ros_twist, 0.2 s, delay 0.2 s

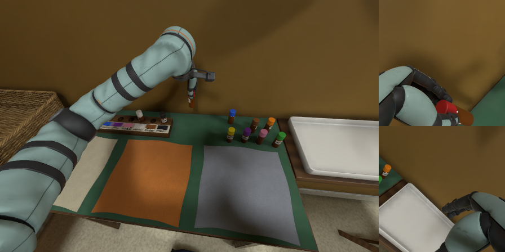R 422 -369 257, 0 0 -100, 100 0 0, 81, tips 13 -10 103, 18 89 104, 3 90 105. L 616 103 155, 1 0 -100, -100 -1 -1, 14, tips 13 -25 104, 18 -51 105, 4 -53 105. Base. Head 12 34. Camera 217 16 466, 63 17 -76, 19 -98 -5

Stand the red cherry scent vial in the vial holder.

right_twist: {linear: {x: 0.000, y: 0.002, z: 0.001}, angular: {x: 0.00, y: 0.00, z: 0.00}}
right_gripper: {position: 0.081}
right_thumb: {thumb_x: 0.000, thumb_y: 0.000, thumb_z: 0.000}
right_index: {index_x: 0.000, index_y: 0.000, index_z: 0.000}
right_middle: {middle_x: 0.000, middle_y: 0.000, middle_z: 0.000}
left_twist: {linear: {x: -0.023, y: 0.219, z: 0.002}, angular: {x: 0.02, y: 0.03, z: 0.06}}
left_gripper: {position: 0.000}
left_thumb: {thumb_x: 0.000, thumb_y: 0.000, thumb_z: 0.000}
left_index: {index_x: 0.000, index_y: 0.000, index_z: 0.000}
left_middle: {middle_x: 0.000, middle_y: 0.000, middle_z: 0.000}
cmd_vel: {linear: {x: 0.000, y: 0.000}, angular: {z: 0.00}}
head: {pan: 0.00, tilt: 0.00}
